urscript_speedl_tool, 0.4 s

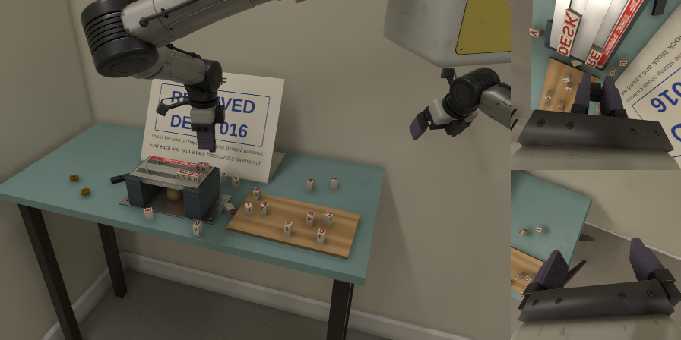R 440 461 958, -11 82 56, 98 0 19, 94. L -124 494 961, 0 100 0, 6 0 100, 18. Base. Camera 1422, 0 52 86, 100 0 0

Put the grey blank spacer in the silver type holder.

speedl(in_tool([0.000, 0.000, 0.000, 0.00, 0.00, 0.00]), a=5) # right
rq_move(0) # right
speedl(in_tool([0.196, -0.079, -0.003, 0.00, 0.00, 0.58]), a=5) # left
rq_move(219) # left
set_base([0.000, 0.000, 0.000])
